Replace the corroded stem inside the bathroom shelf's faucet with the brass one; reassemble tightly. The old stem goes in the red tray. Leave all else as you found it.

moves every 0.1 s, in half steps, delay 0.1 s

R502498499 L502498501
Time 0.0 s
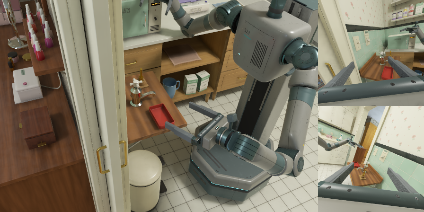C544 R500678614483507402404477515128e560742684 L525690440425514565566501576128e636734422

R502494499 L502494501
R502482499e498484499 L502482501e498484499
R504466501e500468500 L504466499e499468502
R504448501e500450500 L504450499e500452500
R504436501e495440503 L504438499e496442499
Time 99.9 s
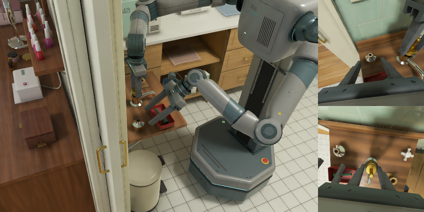C544 R483728508500600500453500588049e493666593 L497730474429568481474499597076e612708438

R502498501500358500500
R502498501500360500500
R502498501500358500500
R503498503500360500500
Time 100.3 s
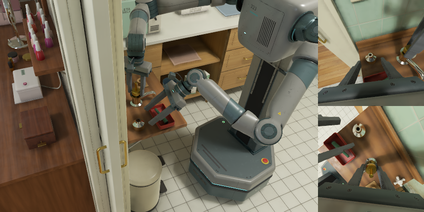C544 R483729508500600500403500525049e493664593 L497730474429568481474499597076e612708438

R502496501500360500500
R502498501500360500500
R502498501500358500500
R504498501500358500500
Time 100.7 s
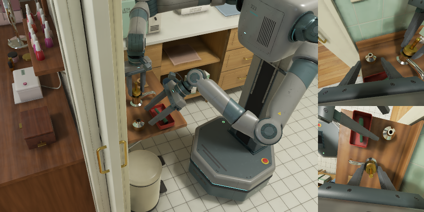C544 R483728508500600500416500445049e492662593 L497730474429568481474499597076e612708438

R502498501500358500500
R502498501499360502500
R502498501499360502500
R502498501501360502500
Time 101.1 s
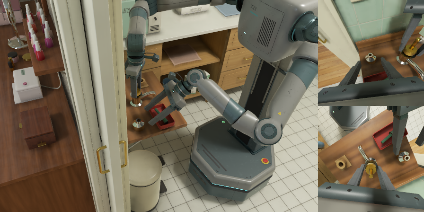C544 R483729508500600500485500401049e492660594 L497730474429568481474499597076e612708438

R502498501502358501500
R502498501502358501500
R502496501500362500500
R504496501500382500500
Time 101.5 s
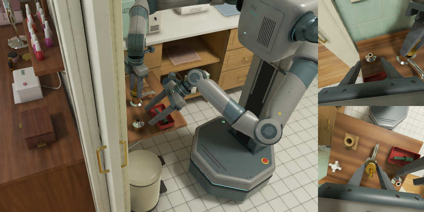C544 R483729508500600500563500422049e492658593 L497730474429568481474499597076e612708438

R504496501500408500500
R502498501500444500500
hold
hold
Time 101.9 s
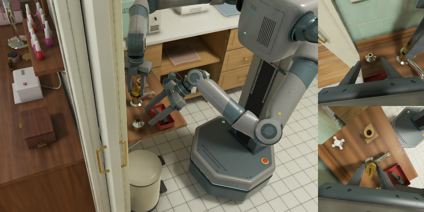C544 R483728508500600500596500471049e492657594 L497730474429568481474499597076e612708438

hold
R504498501
R504498501502504501460
R504498501502520501460
R502498501502542501460
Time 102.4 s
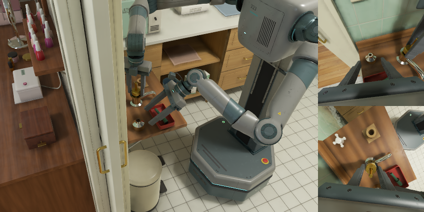C544 R483729509500600500597500474049e492657593 L497730474429568481474499597076e612708438

R504498501499578502490
R504498501499610502490
R504498501499632502490
R504498501500638500500e502504494
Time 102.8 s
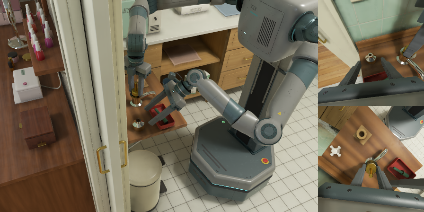C544 R483729509500600500580500440039e492658593 L497730474429568481474499597076e612708438

R504498501500640500500
R504498501500640500500
R504498501500642500500
R504498501499642502500
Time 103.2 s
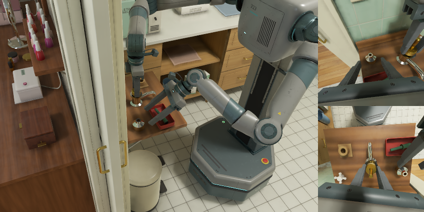C544 R483729509500600501510501401039e492658593 L497730474429568481474499597076e612708438

R504498501499642502500
R504498501499640502500
R504498501498640501500
R504498501498640501500
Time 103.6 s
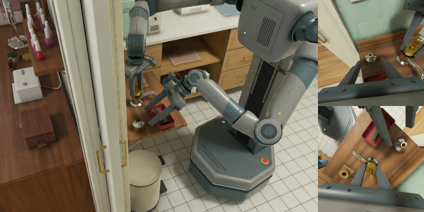C544 R483729509500600501433500426039e492660593 L497730474429568481474499597076e612708438

R504498501498642501500
R504498501498642501500
R504498501499642502500
R504498501499640502500
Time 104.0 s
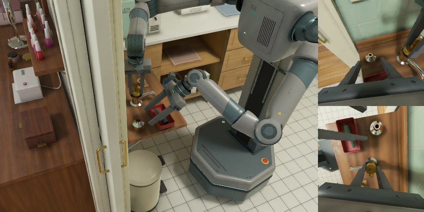C544 R483729509500600501400500499039e493663593 L497730474429568481474499597076e612708438

R504498501499640502500
R504498501499640502500
R504498501499642502500
R504498501501642502500
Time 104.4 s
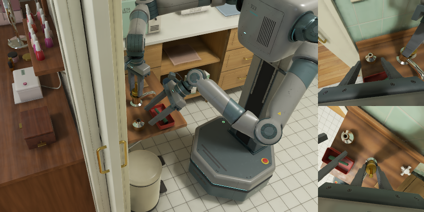C544 R483729509501600500432500573039e493665593 L497730474429568481474499597076e612708438

R504498501501642502500
R504498501501640502500
R504498501501640502500
R504498501502640501500
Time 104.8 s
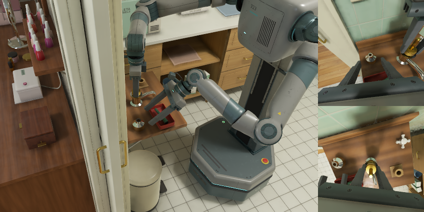C544 R483729509500600500509500600039e494668593 L497730474429568481474499597076e612708438

R504498501500642500500
R504498501500638500500
R504498501500618500500
R504498501500592500500e503508490
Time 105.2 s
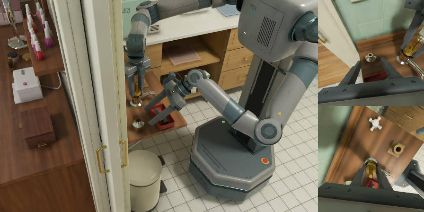C544 R483729509500600500579500561039e495672592 L497730474429568481474499597076e612708438

R504498501500556500500
hold
hold
hold
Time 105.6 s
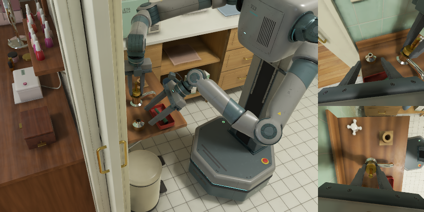C544 R483729509500600500597500523039e495673592 L497730474429568481474499597076e612708438

hold
R504498501500480500510
R504498501500456500500
R502498501500418500500
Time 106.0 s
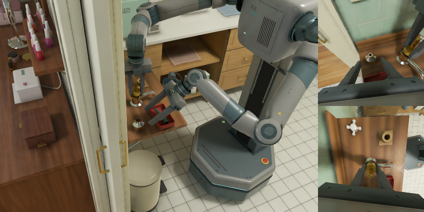C544 R483729509500600500597500525049e495673592 L497730474429568481474499597076e612708438

R500498500500390500500
R500498500500370500500
R502496501500364500500
R502496501500362500500
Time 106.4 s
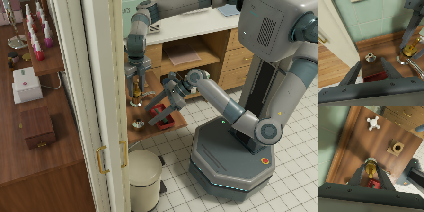C544 R483729509500600500569500573049e494671592 L497730474429568481474499597076e612708438

R504498501500360500500
R502498501500360500500
R502498501500360500500
R502498501500360500500
